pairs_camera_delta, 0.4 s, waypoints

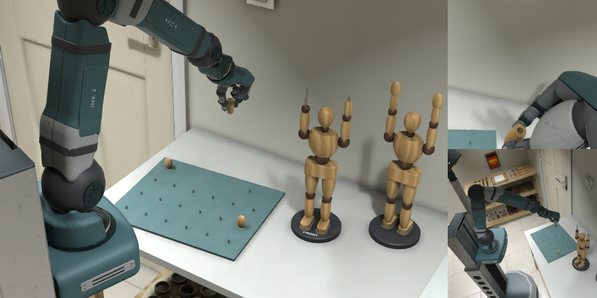R 17 -105 1740, -15 68 72, 86 -28 44, 6, tips 15 31 124, 16 59 126, 7 45 63. Camera 1194, 0 -84 -54

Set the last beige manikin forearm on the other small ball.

position x=+151 y=-58 z=-51 rotation rx=-0.3 ry=+10.0 rz=+6.7 grip=-6 thumb thumb_x=+1 thumb_y=+9 thumb_z=-3 index index_x=+2 index_y=-10 index_z=-3 middle middle_x=+0 middle_y=+0 middle_z=+0
